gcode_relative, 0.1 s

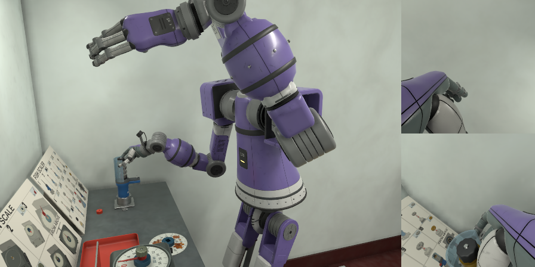R 414 -444 205, 80 -8 -60, -12 -99 -3, 41, tips 15 8 119, 15 82 113, 6 45 63, -10 43 56. L 507 246 677, 32 -86 -40, -93 -36 3, 96, tips 15 12 123, 21 -106 124, 4 -106 125, -13 -107 122. Base. Camera 629 865 648, -42 -88 -24, -90 43 -1

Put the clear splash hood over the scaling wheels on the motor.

T1 G91 G1 X0.0 Y0.0 Z0.0 A0.0 B0.0 C0.0 S41.4
T1 M100 (thumb) -0.3 0.0 0.9
T1 M100 (index) 0.1 0.3 1.0
